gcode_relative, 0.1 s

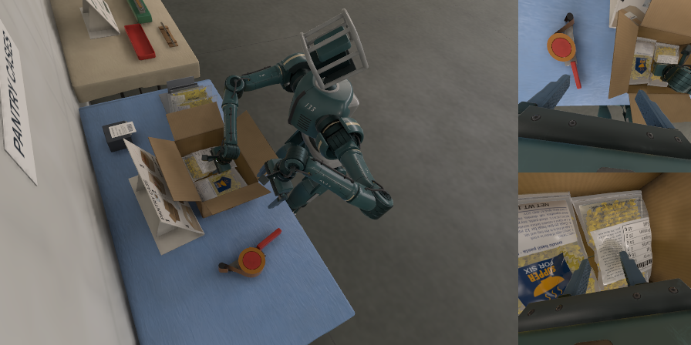R 504 -2 91, 26 -39 -88, 12 -89 43, 50. L 403 339 360, 26 -17 -95, 1 -98 18, 110. Base. Camera 706 829 1240, -28 -52 -81, -94 33 11

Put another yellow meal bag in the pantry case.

T1 G91 G1 X-1.9 Y2.6 Z21.8 A3.0 B0.1 C0.0 S49.6
